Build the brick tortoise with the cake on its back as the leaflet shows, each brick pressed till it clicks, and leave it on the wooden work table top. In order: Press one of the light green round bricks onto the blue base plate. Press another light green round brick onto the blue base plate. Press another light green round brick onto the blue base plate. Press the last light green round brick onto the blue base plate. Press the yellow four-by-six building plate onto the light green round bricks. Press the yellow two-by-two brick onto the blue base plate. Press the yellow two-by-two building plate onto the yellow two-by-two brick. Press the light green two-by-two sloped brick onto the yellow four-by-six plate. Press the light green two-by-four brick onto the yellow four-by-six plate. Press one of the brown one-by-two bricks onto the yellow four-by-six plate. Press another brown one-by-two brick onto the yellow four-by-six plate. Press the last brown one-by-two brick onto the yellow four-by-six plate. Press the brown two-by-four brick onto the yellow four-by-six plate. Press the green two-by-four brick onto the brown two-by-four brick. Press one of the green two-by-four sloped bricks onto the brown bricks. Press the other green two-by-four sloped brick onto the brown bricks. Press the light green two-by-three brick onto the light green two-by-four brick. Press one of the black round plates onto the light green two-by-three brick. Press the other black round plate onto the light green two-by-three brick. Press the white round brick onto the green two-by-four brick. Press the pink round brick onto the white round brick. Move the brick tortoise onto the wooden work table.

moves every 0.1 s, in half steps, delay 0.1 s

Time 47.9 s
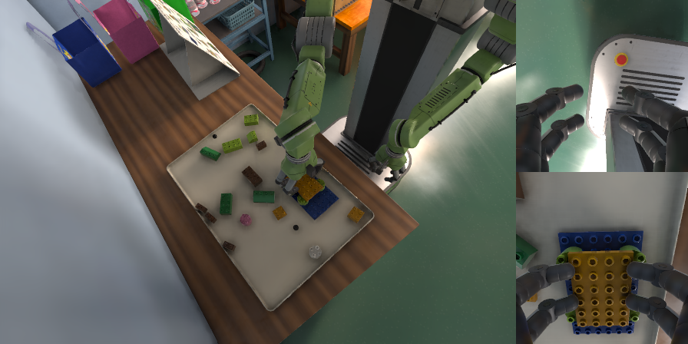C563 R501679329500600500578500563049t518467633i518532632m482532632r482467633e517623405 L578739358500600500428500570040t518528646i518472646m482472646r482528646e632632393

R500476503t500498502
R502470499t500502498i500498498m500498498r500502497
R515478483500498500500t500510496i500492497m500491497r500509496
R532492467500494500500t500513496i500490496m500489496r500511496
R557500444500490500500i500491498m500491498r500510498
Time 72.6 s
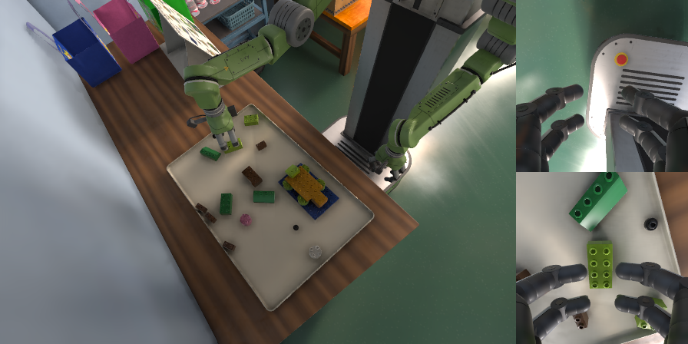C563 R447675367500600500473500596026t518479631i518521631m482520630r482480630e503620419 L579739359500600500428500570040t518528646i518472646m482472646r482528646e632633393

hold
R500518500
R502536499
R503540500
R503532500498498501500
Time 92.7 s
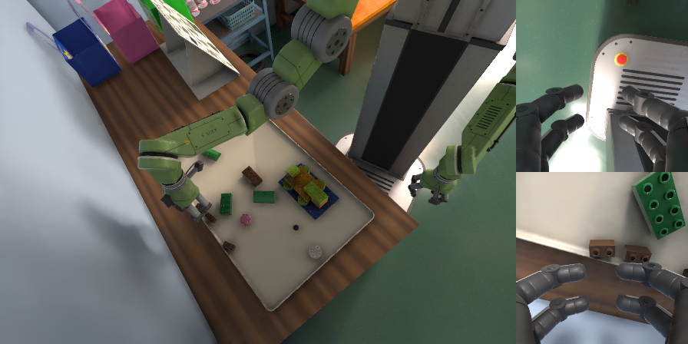C563 R423674309491598485585500448027t518478630i518521630m482522631r482479630e489626364 L608739335500600500411500545040t518528646i518472646m482472646r482528646e649633384

hold
hold
R500516500500502500500
R500534500
R500538500
R500532500499502503500
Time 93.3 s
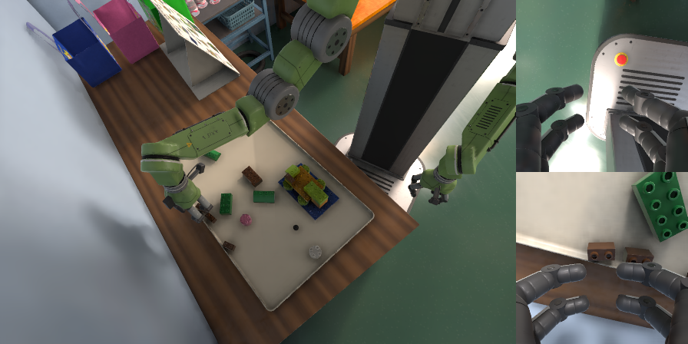C563 R422679308491598485585500447027t518478630i518521630m482522631r482479630e489627364 L608739335500600500411500545040t518528646i518472646m482472646r482528646e649633384

R501520502
R503512501t500503500i500497500m500497500r500503500
Rt500505500i500495500m500495500r500505500
hold
R503500501t500499500i500500499m500495500r500505500
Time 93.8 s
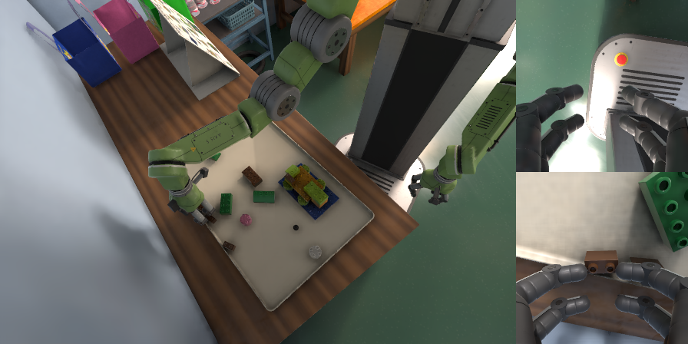C563 R422683308490598485584500446025t518479631i518521631m482519631r482482631e490628364 L608739335500600500411500545040t518528646i518472646m482472646r482528646e649633384

Rt500499499i500500499m500495500r500505500
Rm500495500r500505500
Rm500495500r500505500
Rt500502500i500498500m500499499r500501499
Rt500505499i500495498m500497497r500503497
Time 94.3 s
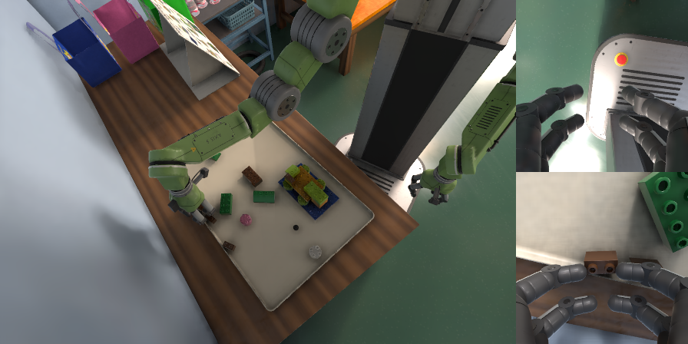C563 R422683308490598485584500446026t518479630i518521630m482512631r482488631e490628364 L608739335500600500411500545040t518528646i518472646m482472646r482528646e649633384

hold
R501498502t500505499i500493498m500496499r500504499
R501492502t500506498i500492497m500497499r500503499
R503482501i500491496m500497499r500503499
R502466499t500508497i500489496m500496499r500504499
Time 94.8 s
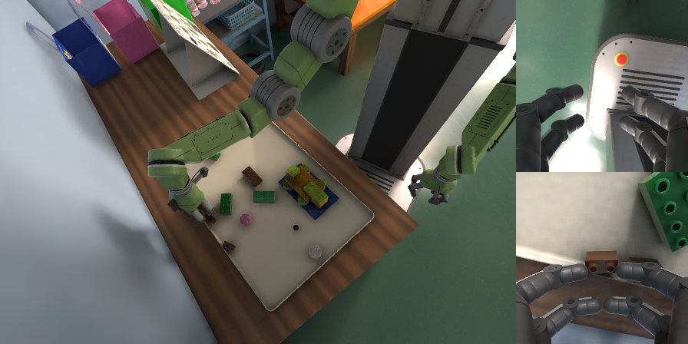C563 R422682308490598485584500446025t518480631i518521631m482508628r482492628e490628364 L608739335500600500411500545040t518528646i518472646m482472646r482528646e649633384

R506454500
R526440501500502500500
R552434501500504500500t500508496i500488495m500497499r500503499
R590446506501508497500t500508495i500487494m500496498r500504498
R621464509501512497500t500509494i500486493m500496497r500504497
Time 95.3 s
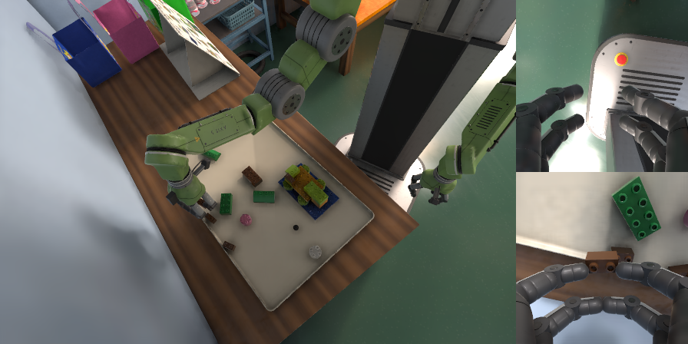C563 R433668309489598485583500444025t518480632i518521631m482506628r482494628e496629366 L608739335500600500411500545040t518528646i518472646m482472646r482528646e649633384

R637482516501514497500
R637494522501514497500t501509495
R634500530501514497500m500496498
R631502539501514497500
R628502547501514497500
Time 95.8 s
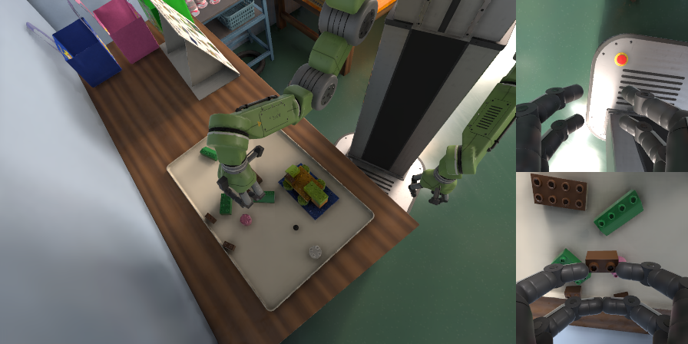C563 R467665316487598486575500433025t519480632i518521631m482506627r482494627e518637379 L608739335500600500411500545040t518528646i518472646m482472646r482528646e649633384

R624502555501514497500
R621502563501514497500
R614502567503516497500e559492593 Le501500502
R589502558503512497500e544486581
R560504543501508497500
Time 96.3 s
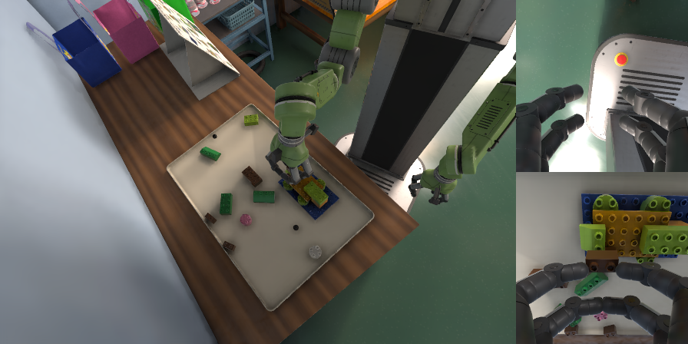C563 R497665331486598488566500425025t519480632i518521631m482506628r482494627e534638401 L608739335500600500411500545040t518528646i518472646m482472646r482528646e649633384

R530516523
R510530509
R502532499t499508496i500488495m500497499r500503499
R500526500t499506497i501491497m500500501r500500501
R500514500t499505497i501492497m500501501r500499501
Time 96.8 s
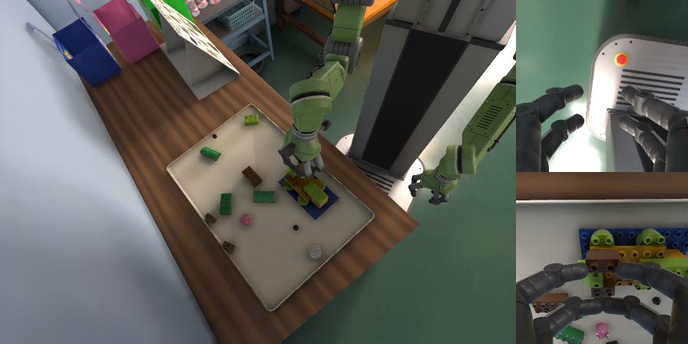C563 R501672334486598488564500423022t518482631i518519631m482507628r482493628e536641406 L608739335500600500411500545040t518528646i518472646m482472646r482528646e649633384

Rt500505497
Rt500504499i500494498m500498499r500502499
Rt500504500m500496499r500504499
Rt500504502i500498502m500503502r500497502
Rt500500501i500501501m500501501r500499501
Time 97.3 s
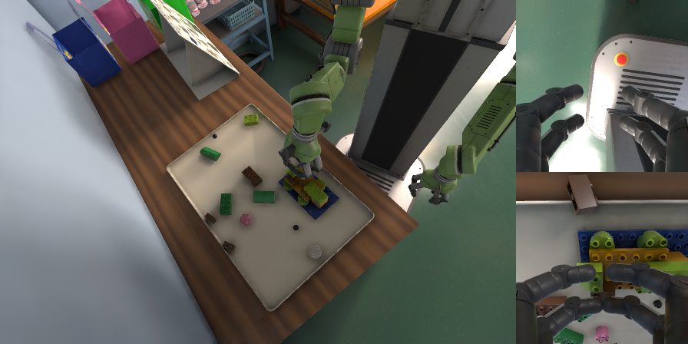C563 R501672334486598488564500423006t518489629i518511628m482507629r482493629e537641406 L608739335500600500411500545040t518528646i518472646m482472646r482528646e649633384

Rt500499501i500502502m500503501r500497501
Rt500501501i500499501m500502501r500498501
hold
hold
R500498500t500498500i500502500m500503500r500497500
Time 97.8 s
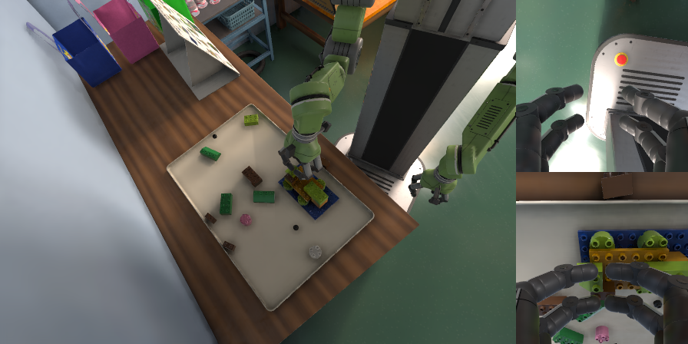C563 R501672334486598488564500423005t518490631i518511630m482510631r482490630e537641406 L608739335500600500411500545040t518528646i518472646m482472646r482528646e649633384

R500494500t500492500i500508500m500509500r500491500
R500492500t500486501i500513500m500514500r500486500
R500490500t500484501i500515500m500516500r500484500
R500492500
R500492500
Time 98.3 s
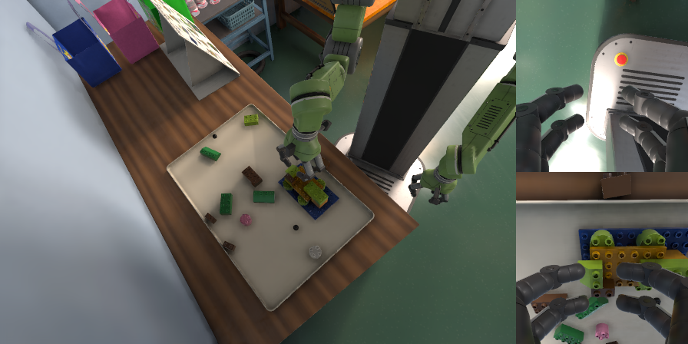C563 R501670334486598488564500424038t518472632i518526631m482527631r482474631e536640406 L608739335500600500411500545040t518528646i518472646m482472646r482528646e649633384

R500494500i500503500
R500496500
Rt500501499
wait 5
R497500499
hold
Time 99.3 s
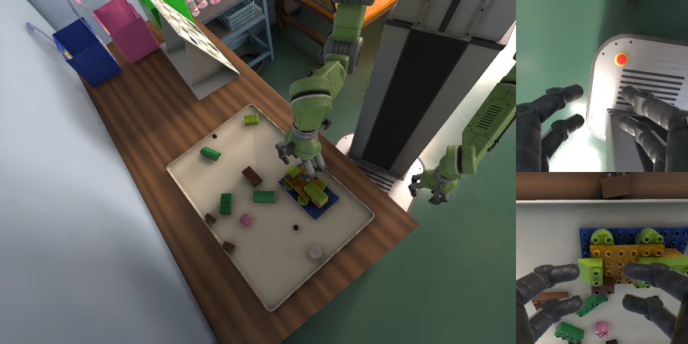C563 R501669334486598488564500423040t518472631i518528631m482528631r482472631e536640406 L608739335500600500411500545040t518528646i518472646m482472646r482528646e649633384

hold
hold
R482504486502498499500t500505500i500495500m500495500r500505500
R461506466503496497500
R433506444505494496500i500495500m500495500r500505500
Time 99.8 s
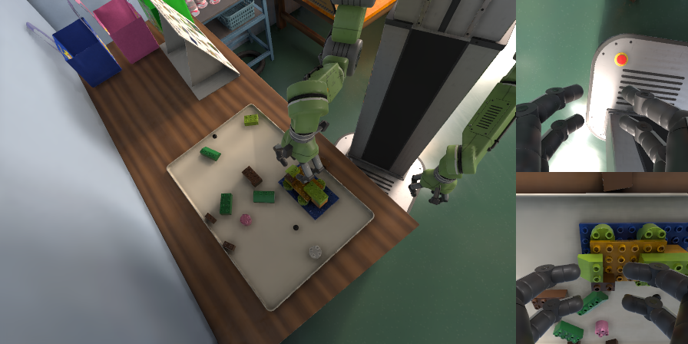C563 R497670331488599489565500424033t518476631i518525631m482525631r482475630e534640401 L608739335500600500411500545040t518528646i518472646m482472646r482528646e649633384

R409506432505492496500t500502500i500497500m500496500r500504500
R395502429505492496500t500502500i500498500r500502500
R390498433507492495500t500499499i500497499m500497499r500502499
R387498441505490496500t500502499i500493498m500494498r500506498
R385498446505490496500t500499500i500499500m500499500r500501500
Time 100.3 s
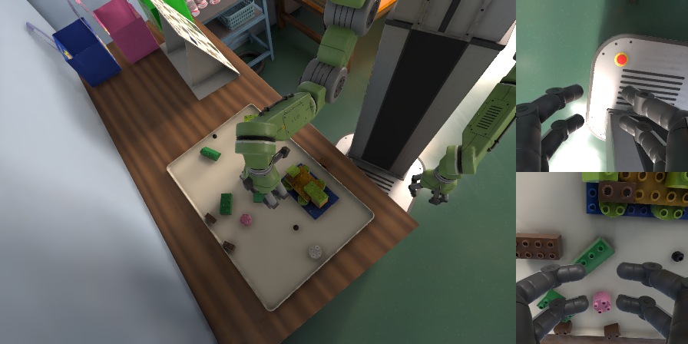C563 R470671313494600495571501430027t518477630i518520630m482520630r482479630e517635375 L608739335500600500411500545040t518528646i518472646m482472646r482528646e649633384

R383498453505492496500t500503499i500496499m500496499r500504499
R381498458503492497500t500500501i500503501m500503501r500497501
R377506464503492497500i500503501
R381514471503492497500r500497501
R404520479501494497500
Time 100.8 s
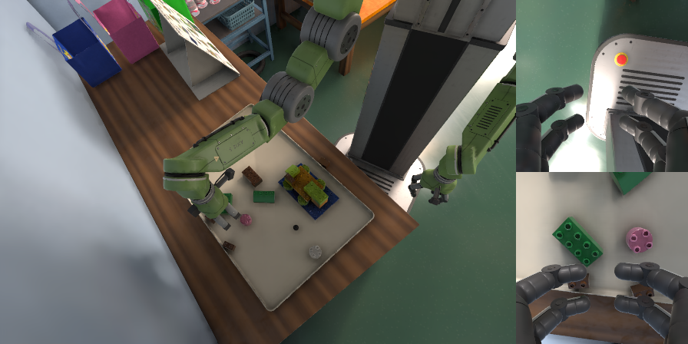C563 R439672303500600500576500435026t518478631i518521630m482521630r482479630e493622357 L608739335500600500411500545040t518528646i518472646m482472646r482528646e649633384

R434520489500496500500
R466512496
R491504499
hold
hold
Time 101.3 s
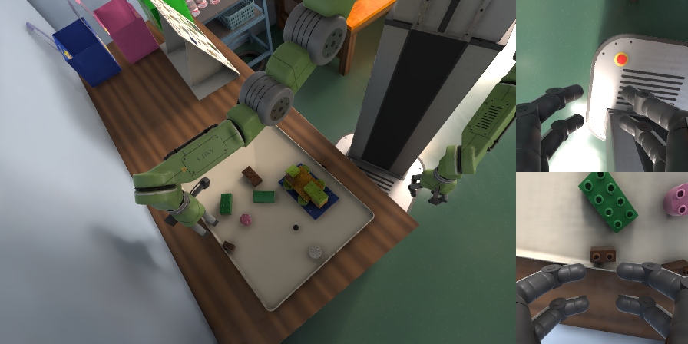C563 R430675301500600500577500437027t518478631i518521631m482521630r482479630e486617353 L608739335500600500411500545040t518528646i518472646m482472646r482528646e649633384

hold
hold
R502516499
R502534499498498501500
R504538499
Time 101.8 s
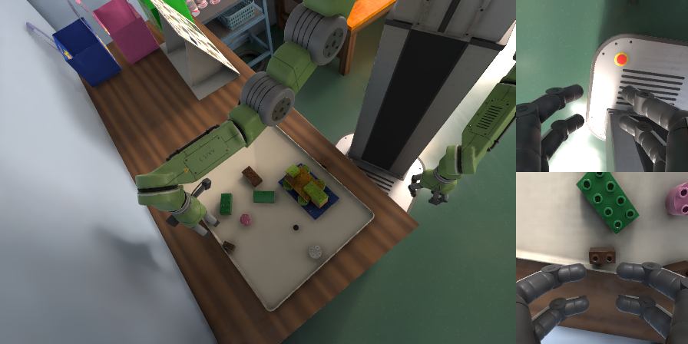C563 R430679301500600500578500437027t518478631i518521631m482521630r482479630e486618353 L608739335500600500411500545040t518528646i518472646m482472646r482528646e649633384

R503530501
R503520501501500502500
R501512502t500505499i500497500m500498500r500502500
Rt500507499i500495500m500495500r500505500
Rt500501499i500499500
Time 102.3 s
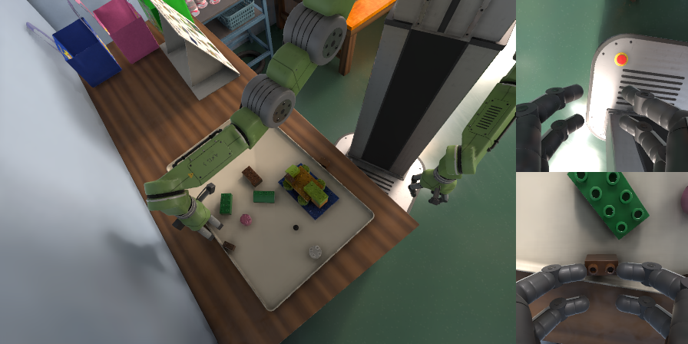C563 R430684301500600500578500437026t518480631i518522631m482520630r482480630e486619353 L608739335500600500411500545040t518528646i518472646m482472646r482528646e649633384

Rt500500499m500495500r500505500
Ri500499499m500495500r500505500
Rm500495500r500505500
Rm500495500r500505500
Rt500502500i500498500m500499500r500501500
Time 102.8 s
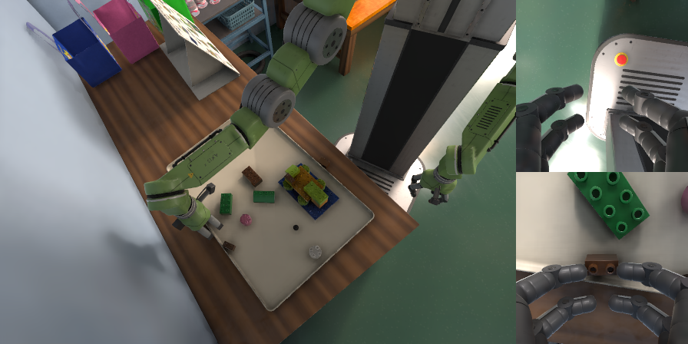C563 R430684300500600500578500437026t518479630i518522630m482512630r482488630e486619353 L608739335500600500411500545040t518528646i518472646m482472646r482528646e649633384

Rt500504499i500494498m500497498r500503498
hold
Rt500505499i500493498m500496498r500504498
R503494501
R503484501
R501468502i500492497
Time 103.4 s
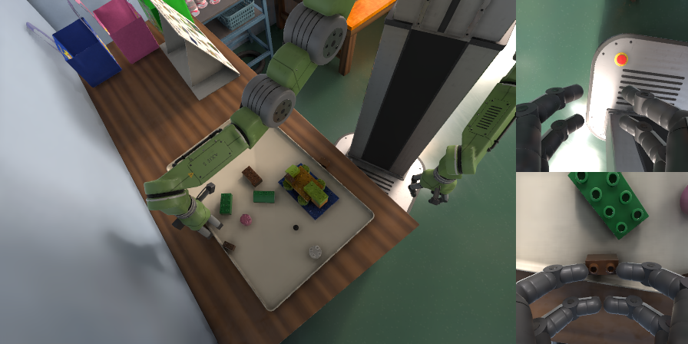C563 R430683300500600500578500437025t518480631i518521631m482508628r482492628e487619354 L608739335500600500411500545040t518528646i518472646m482472646r482528646e649633384

R505454502500496500500t500506497m500499499r500501499
R520442503500484500500i500491496m500498499r500502499
R541434506500466500500
R567446513502440499500t500507495i500489495m500497498r500503498
R588464517502420499500
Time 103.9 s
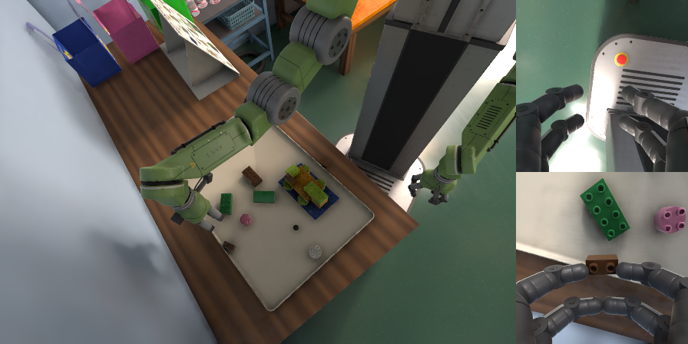C563 R438669302499600499591501458025t518480631i518521631m482507627r482493627e492620356 L608739335500600500411500545040t518528646i518472646m482472646r482528646e649633384

R599484522501410497500t501508495i500488494m500496498r500504498
R598494526501408497500
R596500532504408499500
R592502533504408499500
R591502536502408499500
